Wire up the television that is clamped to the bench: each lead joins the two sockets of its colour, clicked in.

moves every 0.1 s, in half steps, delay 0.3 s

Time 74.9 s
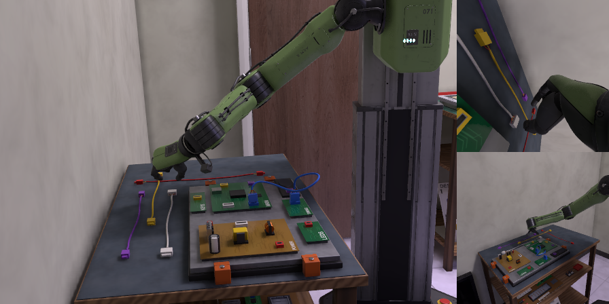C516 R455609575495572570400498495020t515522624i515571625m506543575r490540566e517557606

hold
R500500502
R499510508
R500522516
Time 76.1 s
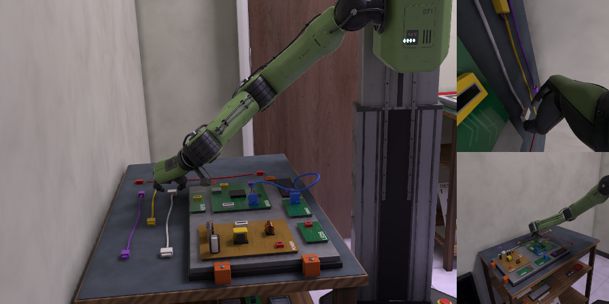C516 R455620583497570571400500495020t515522624i515571625m506543575r490540566e520560608

hold
hold
hold
R500500500
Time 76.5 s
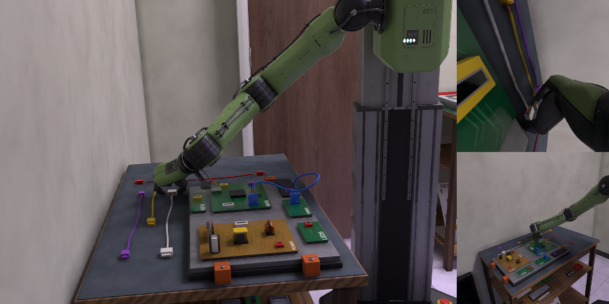C516 R455622584497570571400500495020t515522624i515571625m506543575r490540566e520560609

Rt501506500i500496500
R500500498
Rt500505500i500496500
Rt500505500i500496500
Rt500505500i500496500
Rt500502500i500496500
Rt501505498i501495498m500500499
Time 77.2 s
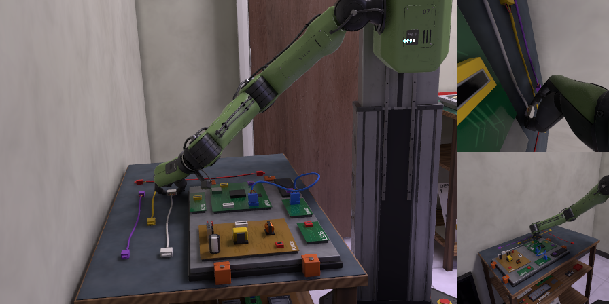C516 R455622584497571571400500495013t515528625i515567625m506543575r490540566e520560609

Rt501511497i501489497m500500497r500500497
R500502500500500500500t501509498i501492498
Rt501509498m500500497r500500497
R502500500m500500497r500500497
Rm500500497
